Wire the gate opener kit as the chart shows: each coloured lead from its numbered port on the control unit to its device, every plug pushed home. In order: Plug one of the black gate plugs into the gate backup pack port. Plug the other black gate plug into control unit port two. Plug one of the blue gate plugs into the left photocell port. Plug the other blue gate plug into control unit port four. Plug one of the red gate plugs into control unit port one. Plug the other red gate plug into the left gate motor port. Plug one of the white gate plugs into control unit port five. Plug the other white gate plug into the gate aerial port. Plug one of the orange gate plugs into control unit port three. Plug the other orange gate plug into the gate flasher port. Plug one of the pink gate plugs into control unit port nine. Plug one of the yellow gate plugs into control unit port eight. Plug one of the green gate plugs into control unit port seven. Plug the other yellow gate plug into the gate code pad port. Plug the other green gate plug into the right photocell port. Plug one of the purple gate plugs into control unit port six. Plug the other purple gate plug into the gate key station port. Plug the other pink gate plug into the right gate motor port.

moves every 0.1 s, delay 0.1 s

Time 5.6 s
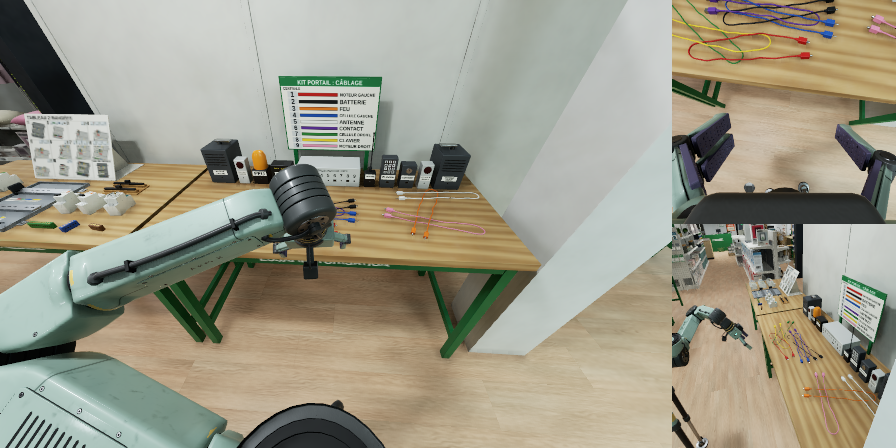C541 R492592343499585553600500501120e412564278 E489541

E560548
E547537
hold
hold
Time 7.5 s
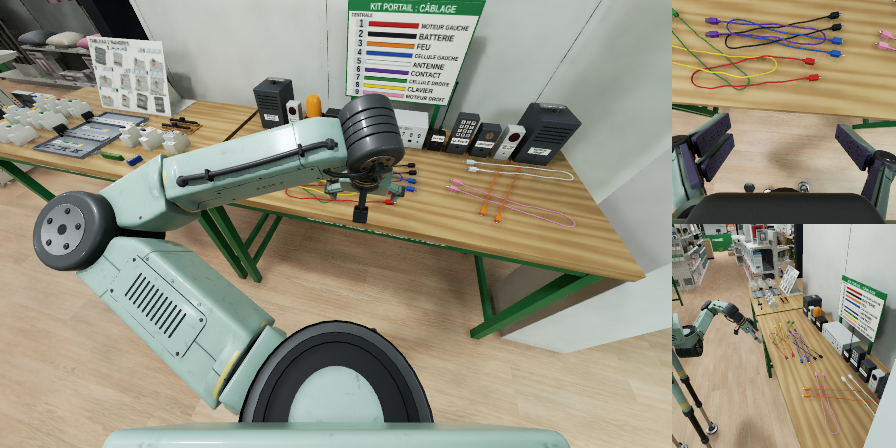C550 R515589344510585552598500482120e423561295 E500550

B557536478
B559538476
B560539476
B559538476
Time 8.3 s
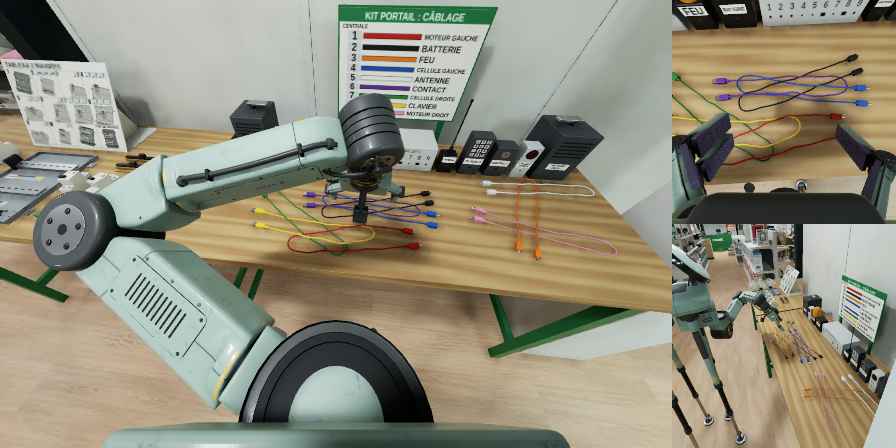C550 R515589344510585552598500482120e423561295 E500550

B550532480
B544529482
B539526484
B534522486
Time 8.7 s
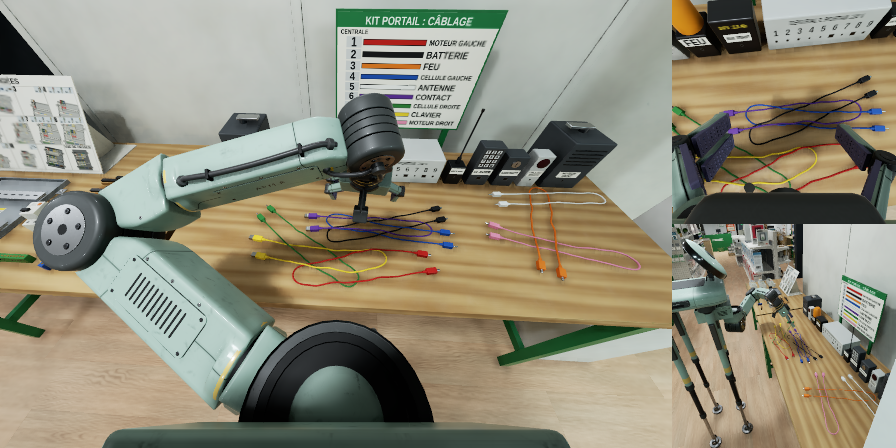C550 R515589344510585552598500481120e423561295 E500550

B527518489
B521514492
B513509495
B506504497
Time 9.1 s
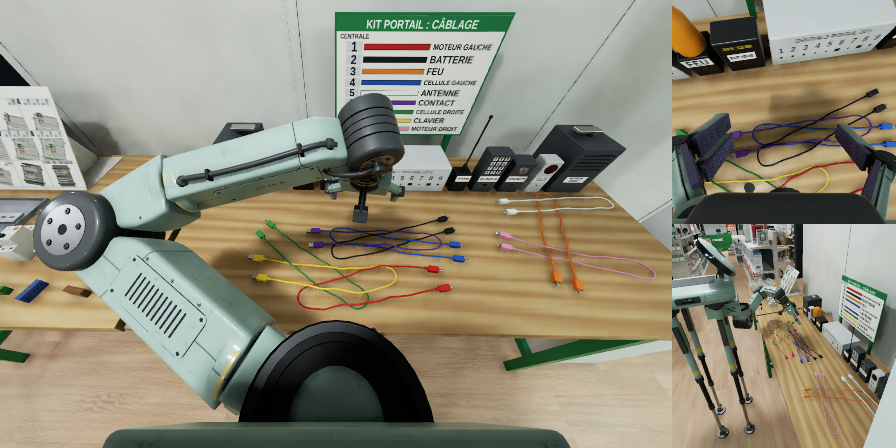C550 R515589344510585552598500481120e423561296 E500550

hold
hold
hold
hold
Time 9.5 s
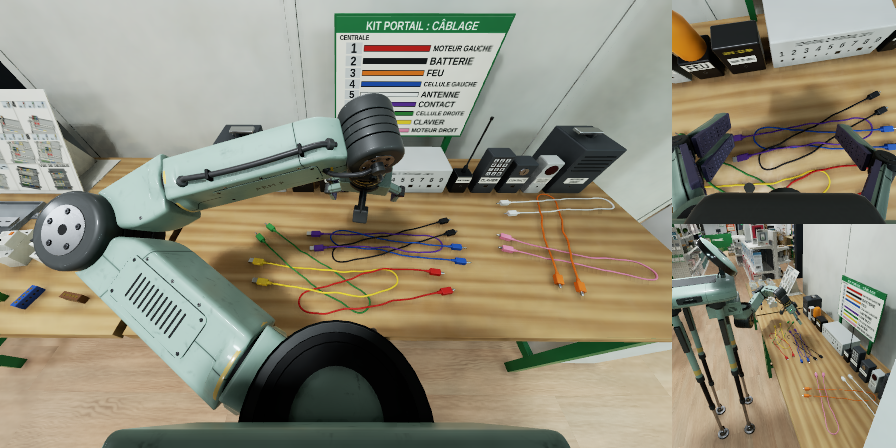C550 R515589344510585552598500481120e423561295 E500550

R510500502498505500460
R522500504496510501460
R532502507494514502460
R538504508493517502460
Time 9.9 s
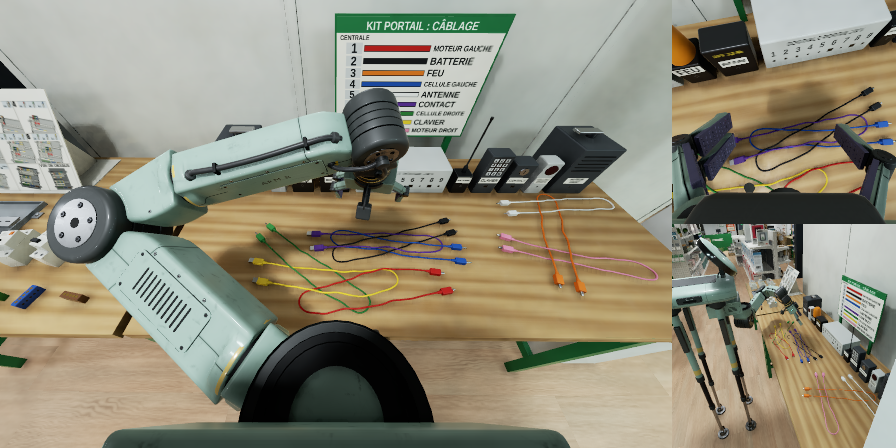C550 R521589345514587547596500472112e428561303 E500550

R540508508493518503460e528499532
R539512508493519503460e529501530
R537517508493518504460e529505529
R537521507493519504460e531507528
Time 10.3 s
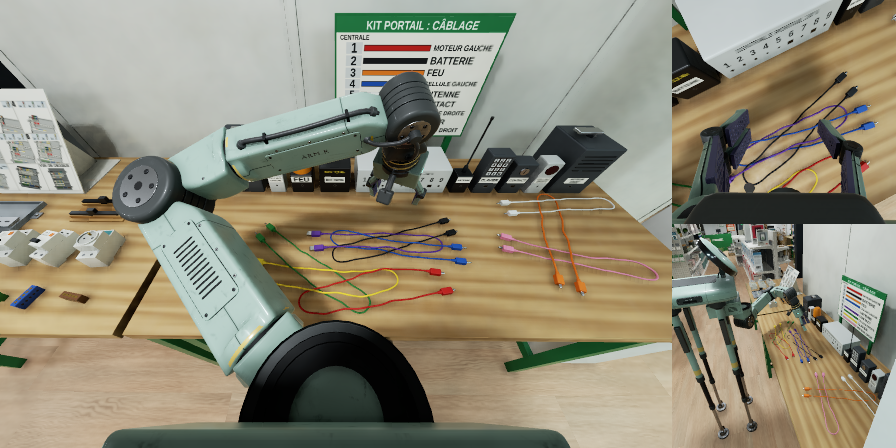C550 R540594349520593531583500444072e441561316 E500550

R537523507494519505466
R535522507495518505500
R535522507495518505500
R535523508496518505500
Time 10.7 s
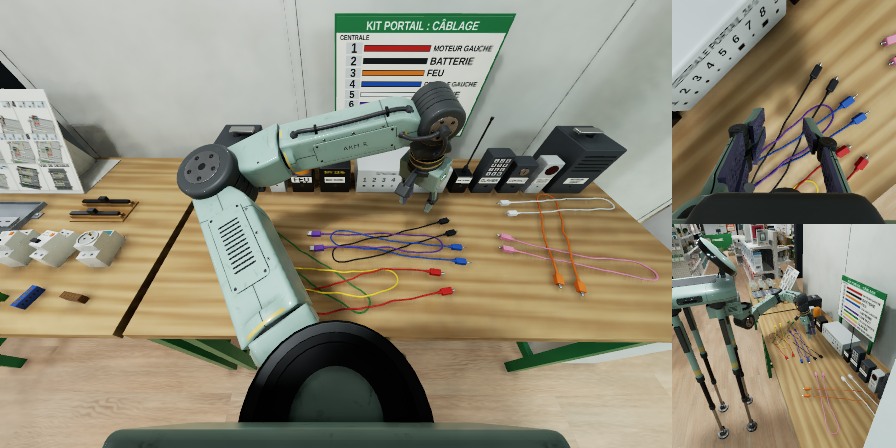C550 R554603352520596518567500426040e457565327 E500550

R536523507496519506500
R535521507496518506500e542505517
R531517506497518506500e539501513
R524513505498516506500
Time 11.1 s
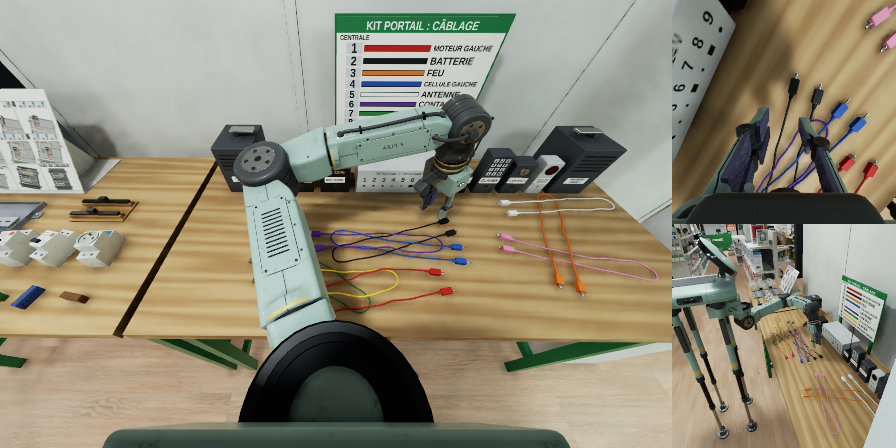C550 R570613355513599505541499409038e475567335 E500550

R516507503499512505500
R510504502500508503500
R504502501500504501500
hold
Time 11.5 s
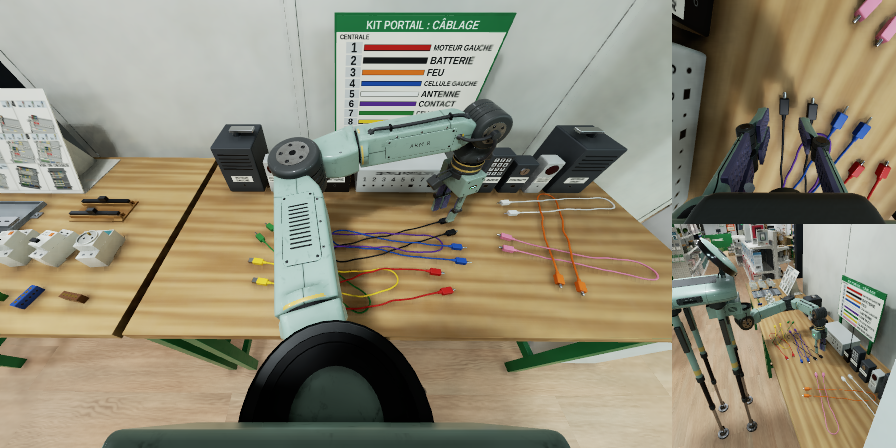C550 R575615356508600502528500404038e483568337 E500550

hold
hold
hold
R500507500500500500485
R501514500
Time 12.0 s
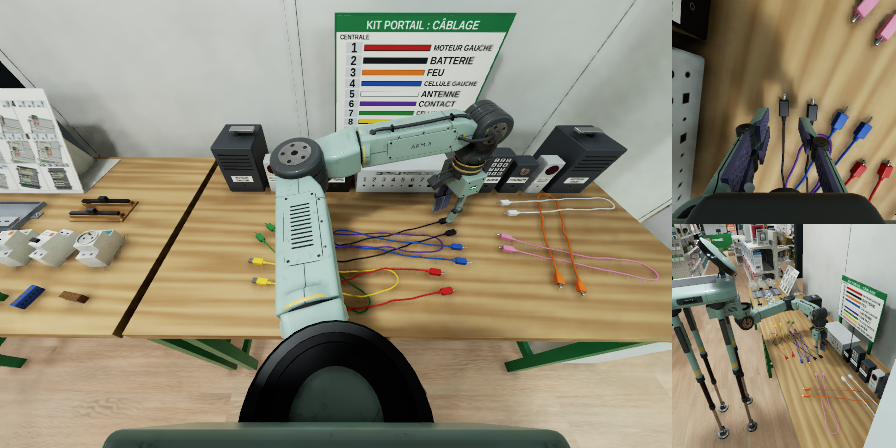C550 R575615356508600502528500404038e482568337 E500550

R501517500
R500516500
R500511500
R500507500500500500477
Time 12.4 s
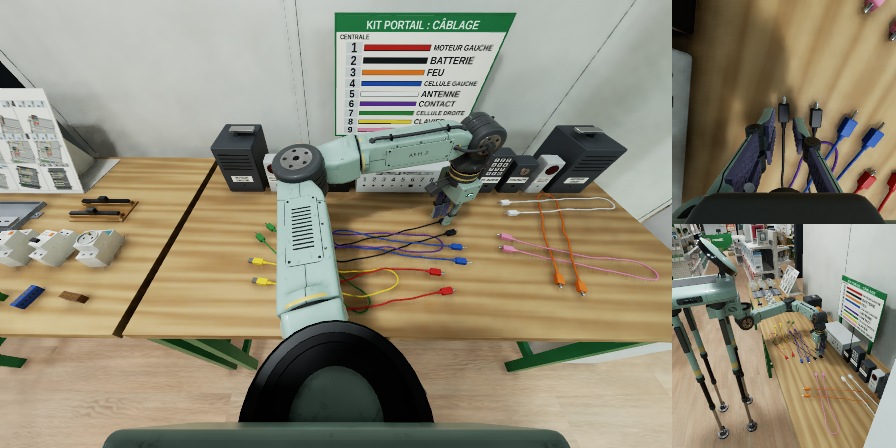C550 R575622356508600502528500404023e482572337 E500550

R500504500
R500502500
hold
hold
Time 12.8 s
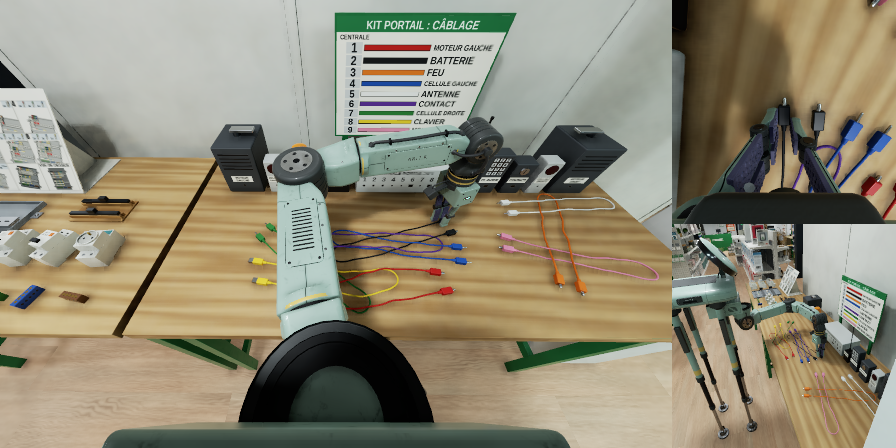C550 R575624356508600502528500404014e482573337 E500550

hold
R500492500e498492499
R498482500500499500500
R492471501500495500500
